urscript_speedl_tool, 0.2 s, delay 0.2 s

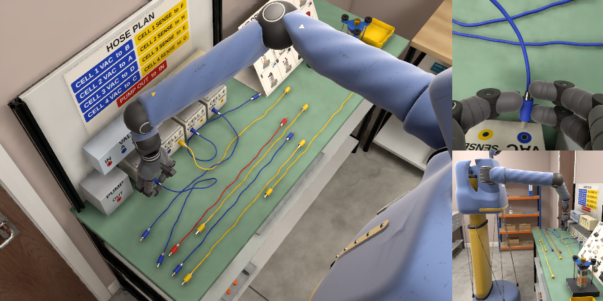R -216 1279 724, 1 100 0, -60 1 -80, 7, tips 0 -17 158, 15 10 160, -15 15 159. Base. Camera 1319, 0 83 56, 100 0 0

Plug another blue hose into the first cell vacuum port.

speedl(in_tool([-0.008, 0.001, 0.005, 0.00, 0.00, 0.00]), a=5)
rq_move(255)
set_thumb([0.000, 0.000, 0.000])
set_index([0.000, 0.000, 0.000])
set_middle([0.000, 0.000, 0.000])
set_base([0.000, 0.000, 0.00])
